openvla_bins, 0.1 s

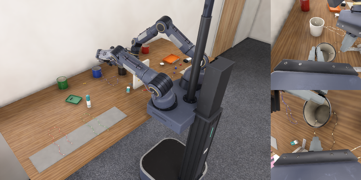R -37 -162 1776, -22 92 31, 37 -22 90, 0. L -133 -217 1821, 56 21 80, 67 46 -59, 6. Base. Camera 1011, 1 -80 -61

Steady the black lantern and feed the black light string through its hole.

125 128 129 129 131 131 0 128 128 128 128 128 128 13 128 128 128
